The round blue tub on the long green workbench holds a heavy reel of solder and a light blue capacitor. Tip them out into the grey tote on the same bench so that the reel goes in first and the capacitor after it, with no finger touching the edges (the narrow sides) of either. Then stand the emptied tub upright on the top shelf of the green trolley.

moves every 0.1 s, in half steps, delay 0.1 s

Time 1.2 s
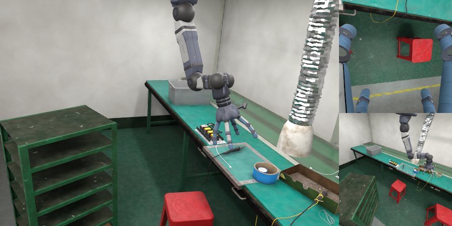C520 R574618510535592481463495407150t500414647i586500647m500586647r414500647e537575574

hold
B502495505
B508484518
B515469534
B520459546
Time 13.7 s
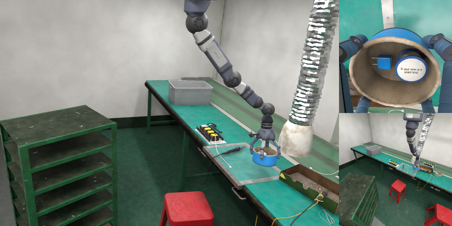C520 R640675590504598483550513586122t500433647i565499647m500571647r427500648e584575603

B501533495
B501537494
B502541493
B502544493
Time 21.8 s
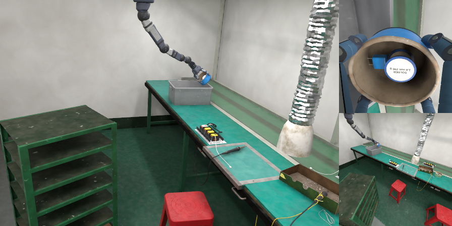C520 R592647929569568524567452443122t500432647i564498647m500570648r426498647e491577893

R498498499502500494500m503480501
R484496499510502468500
R460494494518504442500
R413488479519500433500
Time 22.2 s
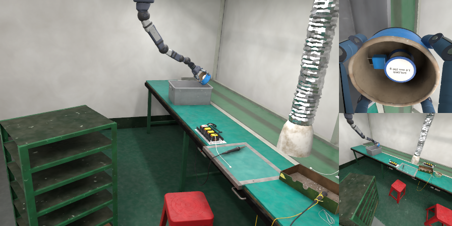C520 R590646930578556527559446440122t500432647i564498647m500570648r426498647e482583891

R378470465519498433500
R398444469520496432500
R458410491523494428500
R502416504517496446500i478501500r523498502
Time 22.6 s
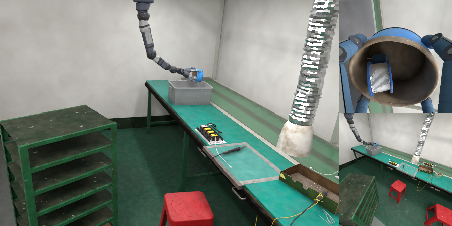C520 R570636924594508533530433432122t500432647i563499647m500570648r426497647e463591884

R502466501509500477500
R498496499502500494500
hold
hold
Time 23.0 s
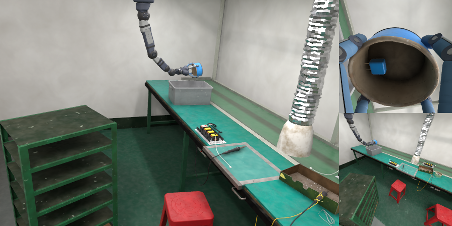C520 R571628925594490534519433428122t500432647i564498647m500570648r426498647e465590885

hold
hold
R489488498504500491500
R480478494507500483500i477500499m503480501r522498502
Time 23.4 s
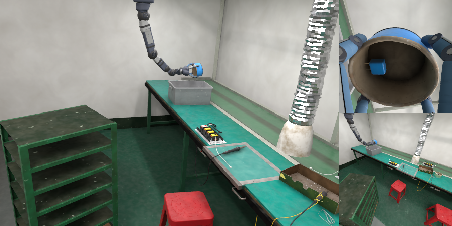C520 R571628925593490534519433428122t500432647i564498647m500570648r426498647e465590885

R477474491508500478500
R478470492509498477500
R480468494510498475500
R478468492507500476500
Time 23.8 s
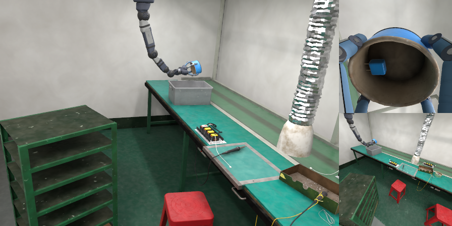C520 R566621923590473534509436424122t500432647i564498647m500570648r426498647e467589886

R479466495507500476500
R480468494508500478500m502481501
R489480495506500485500
hold
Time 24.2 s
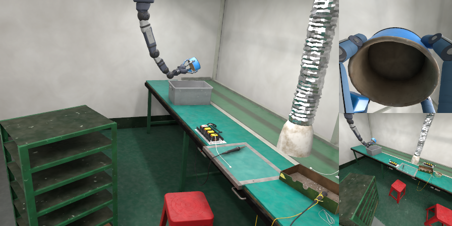C520 R561614922585457532499439421122t500432647i564498647m500570648r426498647e471588888

hold
hold
R500498500
hold
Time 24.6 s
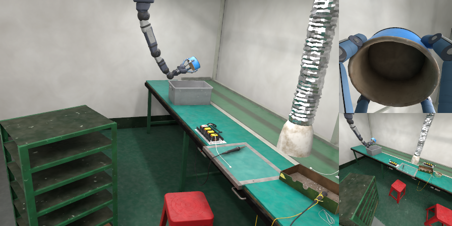C520 R561614921584456532498440420122t500432647i564498647m500570648r426498647e472587888

hold
Ri477499499m501481501
R502504494501500503500
R507514476506502509500
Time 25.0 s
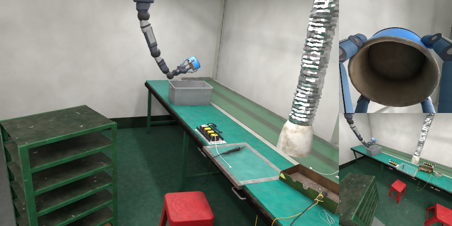C520 R561614921584456532498440420122t500432647i564498647m500570648r426498647e471588888

R512526455510504517500
R514532441514506522500
R515536433515508525500
R518540425517510529500
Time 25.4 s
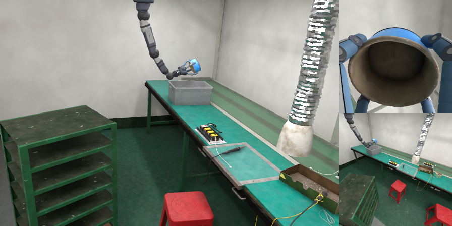C520 R564620911590465526503446416122t500432647i564498647m500570648r426498647e467590883

R520544414519510532500
R519550406522512535500
R520552397523516538500
R519554392525518541500
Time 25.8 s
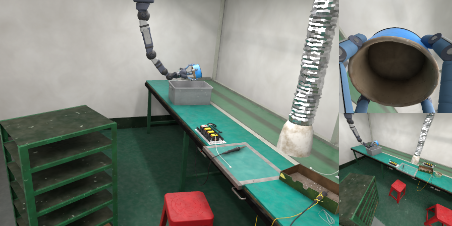C520 R568630892598485514507461408122t500432647i564498647m500570648r426498647e461591877

R514554384527520543500
R511554381527522545500
R508552382529522546500
R502550380530524548500
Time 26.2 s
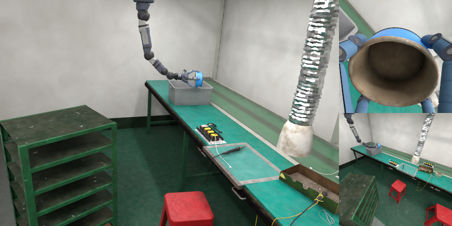C520 R572644864598519498501484401122t500432647i564498647m500570648r426498647e457592873

R496546378529526549500
R488538380529526549500t499516500m500481501
R481532380529526549500
R470528382529528549500
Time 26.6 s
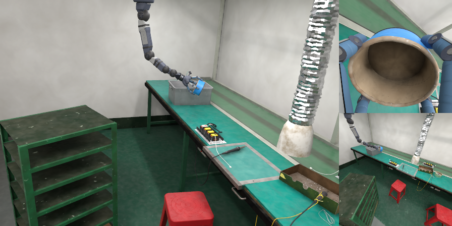C520 R570653841586550490487502401122t500432647i564498647m499570648r426498647e461591867

R461520383529530549500
R452514387529530549500
R445508389528532548500
R436500395529534546500
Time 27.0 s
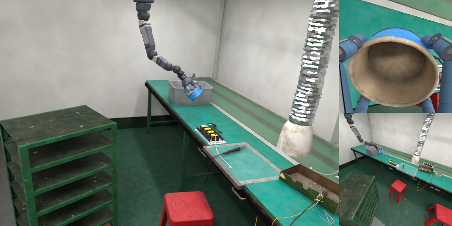C520 R558658813557581488459515410122t500432647i564498647m499570648r426498647e470586855

R430490401529534546500
R424480402528536544500
R423472408526538540500
R423470418524538536500
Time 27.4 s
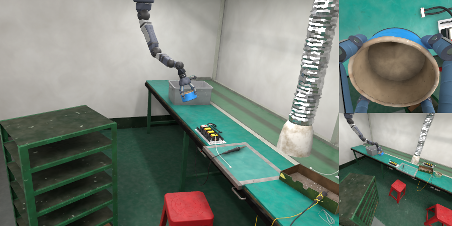C520 R544655795530595494436516425122t500432647i564498647m499570648r426498647e477576838

R428466428523536530500t499515501r523499502
R434466440519534522500
R440470449514532519500
R446474458513530516500
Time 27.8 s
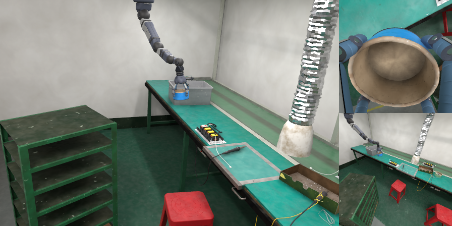C520 R528649780511599503416511447122t500432647i564498647m499570648r426498647e479565823

R457476463511526512500
R473486479505516506500t499516500
Rt499516500
R499500502499500502500t499516500
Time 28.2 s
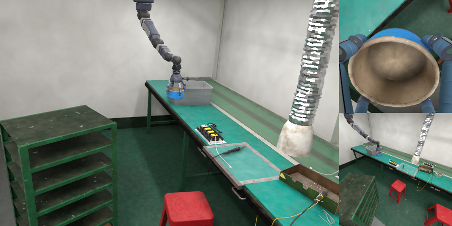C520 R520645774505600508408508461122t500432647i564498647m499570648r426498647e479559818

R503500499t499515500i478498499
Rt499515501
Rt499515501
Rt499515501 B500499499
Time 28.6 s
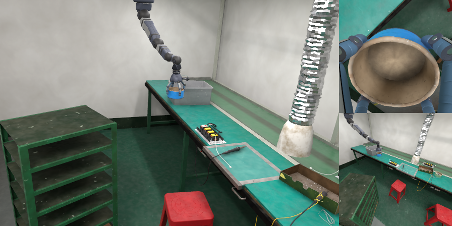C520 R520645774504600508408507461122t500432647i564498647m500570648r426498647e479559818

Rt499516500 B499496496
Rt499516500 B497489491
Rt499516500 B494482484
Rt499515501i478499499 B492474477
